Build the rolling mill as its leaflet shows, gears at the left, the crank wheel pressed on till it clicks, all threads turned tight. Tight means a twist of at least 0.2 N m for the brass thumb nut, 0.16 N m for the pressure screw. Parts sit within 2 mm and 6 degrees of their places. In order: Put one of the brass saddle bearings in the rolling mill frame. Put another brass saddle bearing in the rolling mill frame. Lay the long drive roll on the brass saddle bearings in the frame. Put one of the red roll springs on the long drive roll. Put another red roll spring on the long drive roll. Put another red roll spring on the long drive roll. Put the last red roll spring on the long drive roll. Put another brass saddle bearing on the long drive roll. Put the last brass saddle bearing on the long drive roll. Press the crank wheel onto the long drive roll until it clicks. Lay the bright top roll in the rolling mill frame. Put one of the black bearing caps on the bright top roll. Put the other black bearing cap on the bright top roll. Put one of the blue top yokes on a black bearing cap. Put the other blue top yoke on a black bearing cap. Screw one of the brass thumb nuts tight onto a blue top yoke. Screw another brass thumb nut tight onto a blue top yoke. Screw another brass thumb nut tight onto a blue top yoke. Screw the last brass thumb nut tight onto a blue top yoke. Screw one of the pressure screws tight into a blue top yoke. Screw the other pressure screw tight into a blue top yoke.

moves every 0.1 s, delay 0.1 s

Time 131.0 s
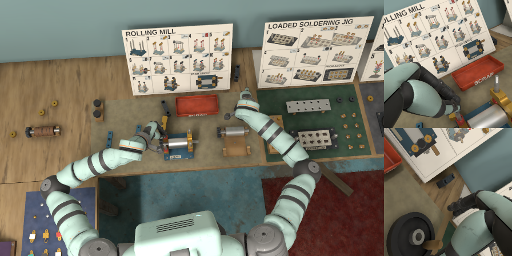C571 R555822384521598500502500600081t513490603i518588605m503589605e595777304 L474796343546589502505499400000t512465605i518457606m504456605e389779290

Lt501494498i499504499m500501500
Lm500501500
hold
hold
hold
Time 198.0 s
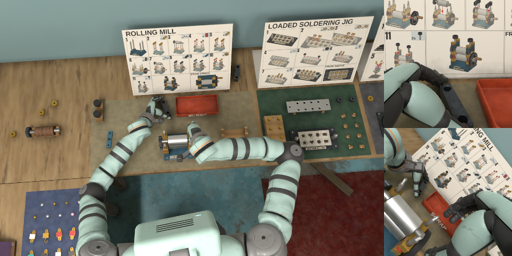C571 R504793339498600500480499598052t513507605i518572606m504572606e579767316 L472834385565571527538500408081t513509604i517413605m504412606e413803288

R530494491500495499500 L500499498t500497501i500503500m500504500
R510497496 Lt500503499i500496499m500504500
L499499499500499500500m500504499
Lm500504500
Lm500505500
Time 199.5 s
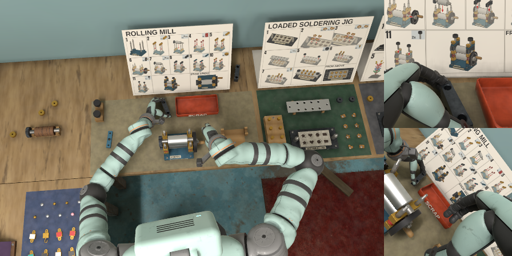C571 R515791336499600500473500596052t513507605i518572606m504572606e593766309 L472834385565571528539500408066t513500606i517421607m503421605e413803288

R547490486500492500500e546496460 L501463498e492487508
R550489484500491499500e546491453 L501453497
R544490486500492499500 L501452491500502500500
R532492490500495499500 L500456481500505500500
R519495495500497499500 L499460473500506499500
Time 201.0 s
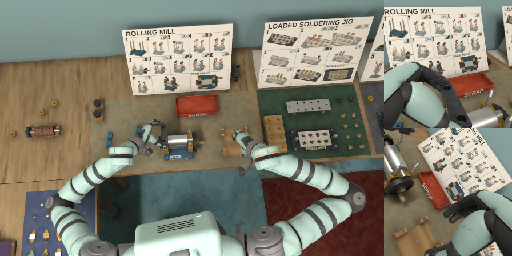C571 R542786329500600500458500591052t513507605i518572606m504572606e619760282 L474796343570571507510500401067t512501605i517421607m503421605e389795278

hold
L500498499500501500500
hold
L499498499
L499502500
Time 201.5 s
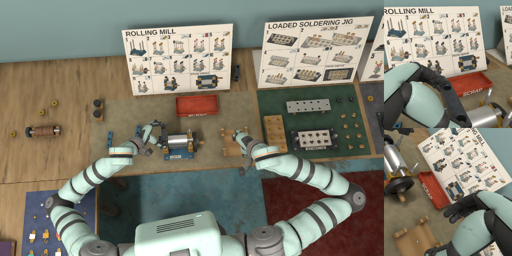C571 R542786329500600500458500591052t513507605i518572606m504572606e619760282 L474796342570571506509500400067t512501605i517421607m503421605e388795278

L498509501500498500500
L498513500
L499513499
L499510499
L500505499
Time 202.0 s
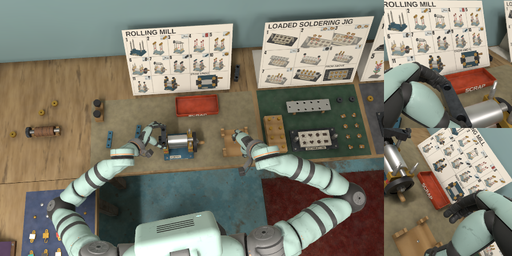C571 R542786329500600500458500591052t513507605i518572606m504572606e619760282 L474802343570571507510499401067t512501605i517421607m503421605e389798276

L500501499
L499500500t501476501
hold
L498499498
L498500498
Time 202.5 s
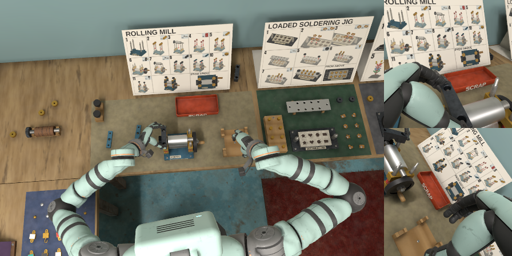C571 R542786329500600500458500591052t513507605i518572606m504572606e619760282 L474804343570571507510500401066t512501606i517422607m503422605e389799275

L500500498
L500503498
L500508499
L499511499
L499511499
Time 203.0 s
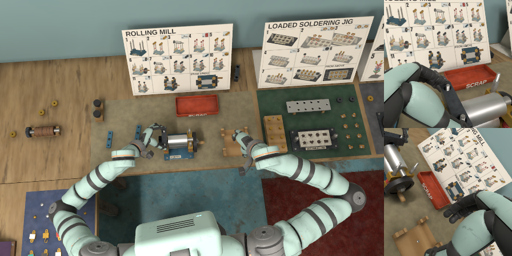C571 R542786329500600500458500591052t513507605i518572606m504572606e619760282 L474807343570571507510499401066t513500606i517422607m503422605e390800273

L499509499
hold
R499498499
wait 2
L499499499t499488501i500505501m500507500
Lt499500500i500501500m500501500
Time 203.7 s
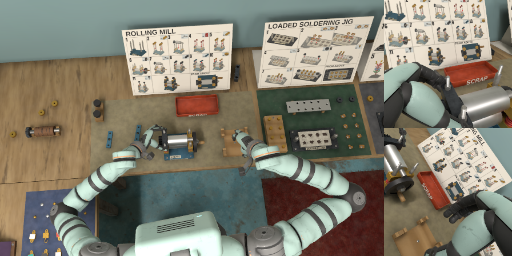C571 R542786329500600500458500591052t513507605i518572606m504572606e619760282 L474810343570571507510500401066t514500606i517422607m503422605e390802272

L499498499t500501500i500499500m500499500
Lt500502500i500499500m500498500
Lt499501500i500498500m500498500
Lt499501500i500498500m500497500
Lt499501500i500498500m500497500
Lt499501500
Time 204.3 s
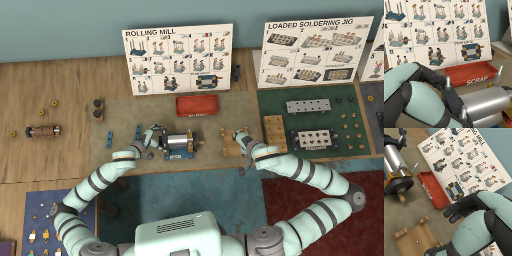C571 R542786329500600500458500591052t513507605i518572606m504572606e619760282 L474810343570571507510500401075t514505605i518417606m503418606e390802272

hold
hold
Li500501500
hold
hold
hold
hold
hold
hold
hold
hold
hold
hold
L499499499
hold
hold
L500499499
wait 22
L500482499
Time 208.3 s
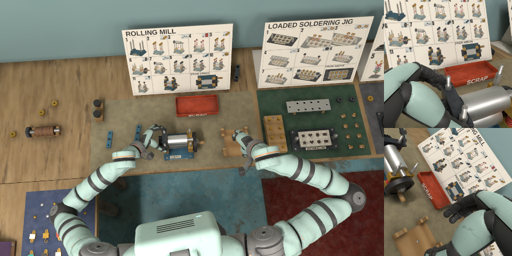C571 R542786329500600500458500591052t513507605i518572606m504572606e619760282 L474810343570571507510500401076t513506605i518418606m503417606e390802271

L500467499
L499466498t500501500i500498500m500495500
L496472498500500501500t500502499i500496499
L486481494500502505500t500503499i500495499
L474488490500504509500
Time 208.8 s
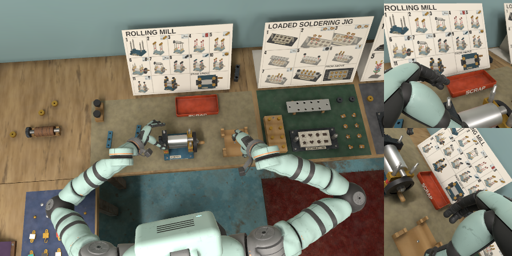C571 R542786329500600500458500591052t513507605i518572606m504572606e619760282 L473798343570571507511500401080t513507604i518415606m503413606e388795277

L462491485500506513500i500497499
L455490482499508515500
L452490481499508516500
L451491481500508517500
L451491481501509517500
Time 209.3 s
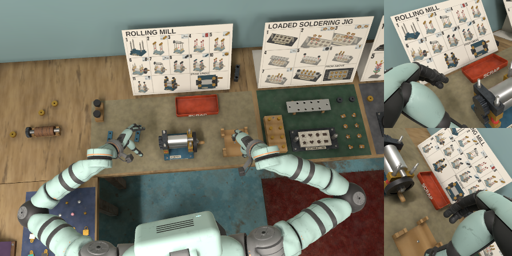C571 R542786329500600500458500591052t513507605i518572606m504572606e619760282 L452793335551586500499501400081t513509604i518412605m503412606e372778269

L452491481501509517500
L451491481502508517500
L451491481502508517500e486464461
L452492481502508517500e491463461
Re500501501 L455492482502507516500e495465462
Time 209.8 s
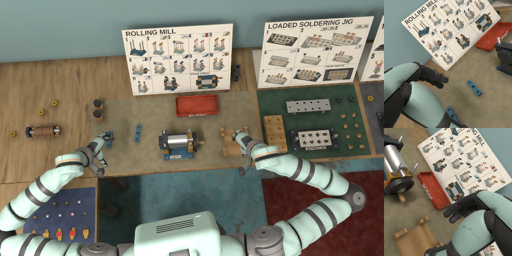C571 R542786329500600500458500591052t513507605i518572606m504572606e619760282 L424789324521598498484501401081t513509604i518412605m503412606e360757249

L465494485502506513500
L476495489501504510500
L486497494
L495498497500501502500
hold
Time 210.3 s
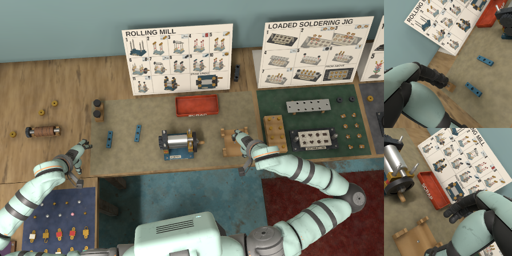C571 R542786329500600500458500591052t513507605i518572606m504572606e619760282 L407786318501600500475500403081t513509604i518412605m503412606e359748235

hold
hold
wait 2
L501499499
hold
hold
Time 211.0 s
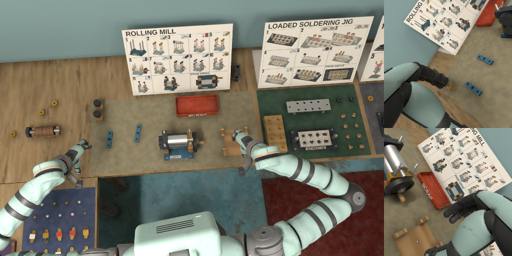C571 R542786329500600500458500591052t513507605i518572606m504572606e619760282 L407786318500600500474500403081t513509604i518412605m503412606e359748235

hold
B501497500
L500499498 B505488500
B510476500
B515464500
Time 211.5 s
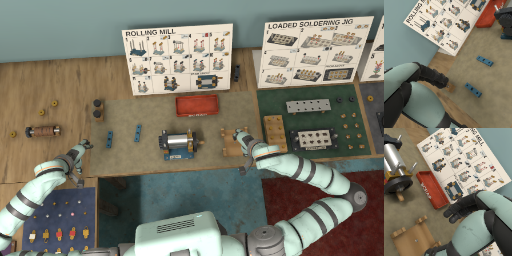C571 R544786330500600501458500591052t513507605i518572606m504572606e622760283 L409787319501600500474500403081t513509604i518412605m503412606e361748236

B519455500
B521448500
B522444500
B523444500
B522448500
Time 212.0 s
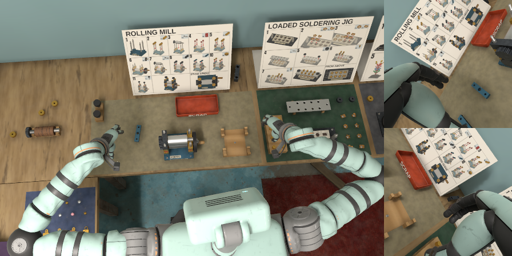C571 R572786345500600500458500591052t513507605i518572606m504572606e646760295 L437787333500600500474500403081t513509604i518412605m503412606e386747248

B519454500
B515463500
B510474500
B505486500
hold
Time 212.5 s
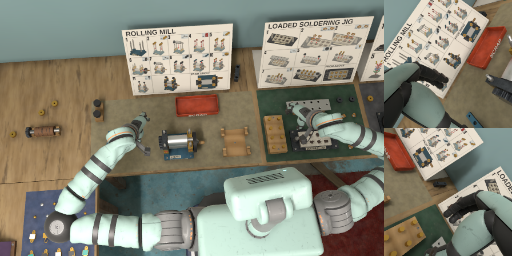C571 R592787355499600500458500591052t513507605i518572606m504572606e668760307 L457786344500600499474499403081t513509604i518412605m503412606e407748259

hold
hold
hold
hold
hold
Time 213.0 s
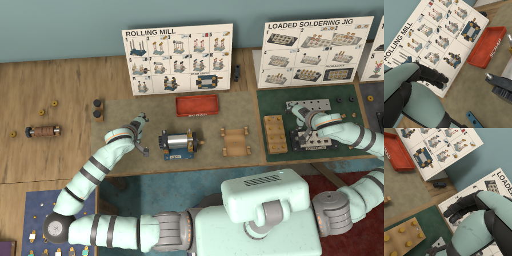C571 R591786354500600500458500591052t513507605i518572606m504572606e669760307 L456787343500600500474500403081t513509604i518412605m503412606e409748260

hold
hold
hold
R499499501t500498500i500501500m500502500
R495503513500503502500t500493500i500507500m500507500
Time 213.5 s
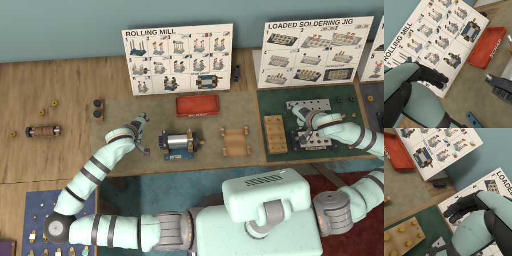C571 R591786354500600500458500591052t513507605i518572606m504572606e669760307 L456787343500600500474500403081t513509604i518412605m503412606e408748260

R489507526499506504500t500487500i500513500m500513500
R483510535498508505500t500485498i500513499m500516499
R480512541499510505500i500510498m500512499
R480513543499510505500e470525528
R480512543499510506500
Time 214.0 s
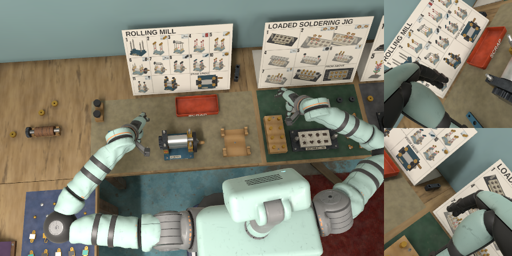C571 R583792372492600497471500596081t513491604i518586605m504589605e659768318 L456787343500600500474500403081t513509604i518412605m503412606e408748260

R480512543500510506500
R480513544500510506500t500499500
R480513544501510506500
R480513543501510506500
R479513543501511507500
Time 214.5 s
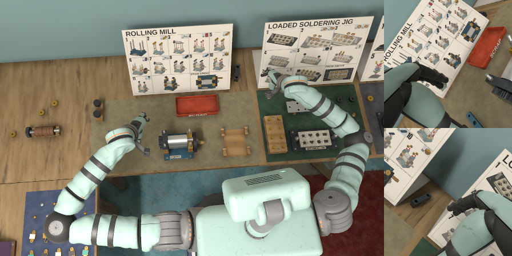C571 R571799396481598497489501599081t512489603i518587605m504590605e642777331 L456787343500600500474500403081t513509604i518412605m503412606e408748260

R480514542502511506500
R482519540502510506500
R483525537502509506500
R485530532502508505500
R487531528502507504500
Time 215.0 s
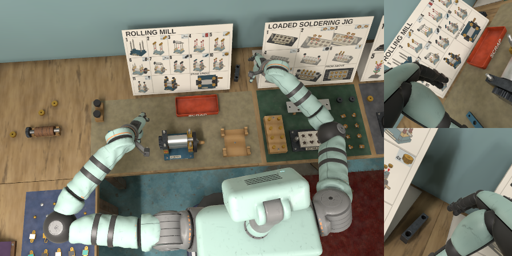C571 R559811419470595501507501600081t512490603i518587605m504590605e622781339 L456787343500600500474500403081t513509604i518412605m503412606e408748260

R491525521502505503500
R494517514502504502500
R498509507
hold
hold
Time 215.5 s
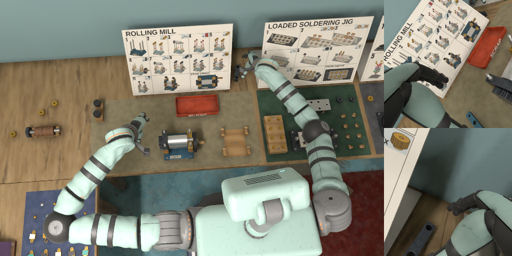C571 R555822428467594504514500599081t512490603i518587605m504590605e609783341 L456787343500600500474500403081t513509604i518412605m503412606e408748259

hold
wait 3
R501498500
hold
hold
hold
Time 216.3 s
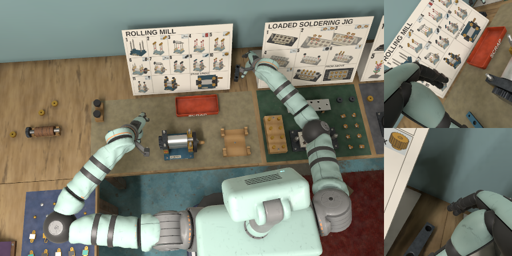C571 R555822428466594505514500599081t512490603i518587605m504590605e609783341 L456787343500600500474500403081t513509604i518412605m503412606e408748259

R493507497
R486516496500501501500
R488519497
R493519498500500500500
R498518498
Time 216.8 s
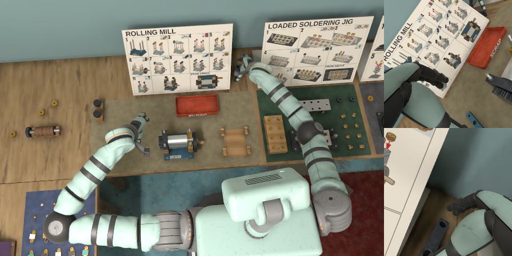C571 R550829427466594505515500599081t512490603i518587605m504590605e605785340 L456787343500600500474500403081t513509604i518412605m503412606e408748259

R501515498
R502508498
hold
hold
Rt500502501i500498501m500496501
Rt500505501i500495500m500494500
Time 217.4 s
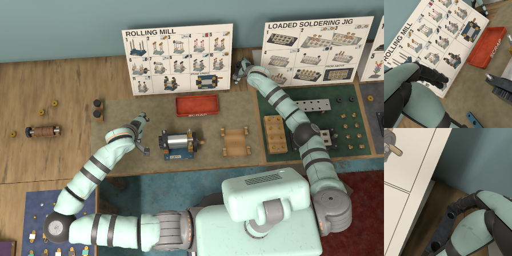C571 R550835427466594505514500599081t512490603i518587605m504590605e602786339 L456787343500600500474500403081t513509604i518412605m503412606e408748259

Ri500496500
Rt500506501i500496500m500495500
Rt500506500i500496500m500494500
Rt500505500i500495500
Rt500504500i500501500m500495500
